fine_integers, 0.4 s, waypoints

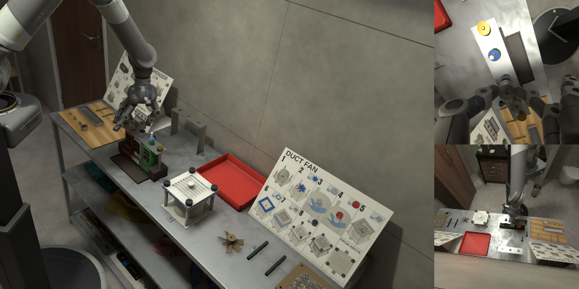R 380 -363 216, 0 1 -100, -45 89 1, 25, tips 0 -25 175, 30 106 172, 0 23 178, -30 101 174. Base. Camera -779 -708 978, 82 2 -57, 11 -99 13
38012,-36296,21567,7311,-30541,-132,2529,0,-2549,17537,3034,10597,17164,0,2310,17762,-3034,10066,17416,0,0,0

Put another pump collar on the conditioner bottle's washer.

37997,-36345,20754,7301,-30544,-123,1048,0,-1086,17046,3034,10791,17068,0,52,16942,-3034,10031,17434,1,-9,-1
